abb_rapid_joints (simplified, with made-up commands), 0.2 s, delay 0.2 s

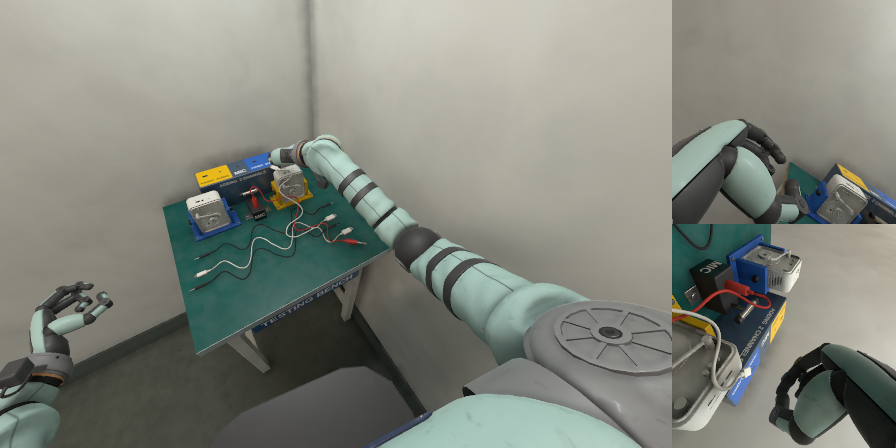R joints 52 18 -16 69 55 -46 -69, 723 -113 973, 86 -13 -50, 18 98 6, 0, tips 13 35 89, 17 43 91, 6 37 57. L joints -12 17 8 130 41 -36 81, 439 279 970, 70 -69 -19, -71 -71 -4, 12, tips 14 -22 91, 15 -56 92, 5 -36 62. Torso joints 264. Base. Head -21 45. Camera 121 -29 1387, 59 -26 -77, -36 -93 4
T_ROB_R: MoveAbsJ [52.4,18.5,-15.7,68.6,54.9,-46.1,-68.6], v10, fine, tool0;
T_ROB_R: g_MoveTo 0.0;
T_ROB_R: Set_thumb [13.4,34.6,89.4];
T_ROB_R: Set_index [17.0,43.3,91.0];
T_ROB_R: Set_middle [5.5,37.0,56.9];
T_ROB_L: MoveAbsJ [-12.3,17.0,8.4,130.5,41.0,-35.7,81.1], v10, fine, tool0;
T_ROB_L: g_MoveTo 11.6;
T_ROB_L: Set_thumb [14.1,-22.0,90.6];
T_ROB_L: Set_index [14.7,-56.3,91.9];
T_ROB_L: Set_middle [4.8,-36.1,61.8];
Set_torso [264.3];
Set_base [0.0,0.0,0.0];
Set_head [-21.3,44.7];

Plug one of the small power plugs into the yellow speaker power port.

T_ROB_R: MoveAbsJ [54.4,14.5,-11.9,66.0,44.1,-54.1,-30.4], v80, fine, tool0;
T_ROB_R: Set_thumb [14.4,35.9,88.8];
T_ROB_R: Set_index [17.1,41.9,90.4];
T_ROB_R: Set_middle [5.6,37.0,57.1];
T_ROB_L: MoveAbsJ [-12.3,17.0,8.5,130.6,41.0,-35.8,81.2], v10, fine, tool0;
T_ROB_L: Set_thumb [14.2,-22.0,91.1];
T_ROB_L: Set_index [14.7,-56.4,91.9];
T_ROB_L: Set_middle [4.8,-36.2,61.8];
